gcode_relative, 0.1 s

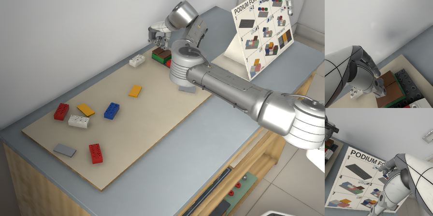R 610 -177 299, 0 0 -100, 100 0 0, 104, tips 9 -10 133, 25 112 135, 7 113 135, -11 113 131. L 860 163 59, 0 0 -100, -95 -30 0, 0, tips 18 -39 121, 19 -62 122, 7 -47 79, -11 -44 70. Base. Camera -295 985 979, 60 -45 -66, -54 -84 9

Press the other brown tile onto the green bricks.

T2 G91 G1 X0.0 Y0.0 Z-4.9
